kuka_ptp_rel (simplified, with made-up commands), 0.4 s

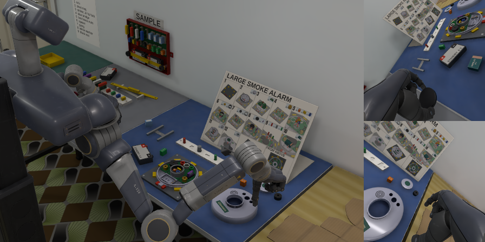R joints 86 53 -48 85 59 -85 -24, 428 -537 111, 0 0 -100, 100 -1 0, 48, tips 15 3 125, 15 90 126, 6 43 74, -10 40 66, -21 39 60. L joints 74 51 -86 122 55 -76 1, 405 169 77, 0 0 -100, -79 62 0, 28, tips 15 -17 125, 16 -75 125, 6 -45 63, -10 -43 56, -22 -42 51. Torso joints 551. Base. Camera -545 -1124 1070, 61 59 -53, 69 -73 -1

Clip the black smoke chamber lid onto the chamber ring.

R: PTP_REL {A1 0.05, A2 -0.09, A3 -0.03, A4 0.02, A5 -0.03, A6 0.05, A7 -0.06}
L: PTP_REL {A1 -22.28, A2 -0.62, A3 2.04, A4 -2.31, A5 -10.11, A6 -1.95, A7 14.24}
L: GRIP(12.9)
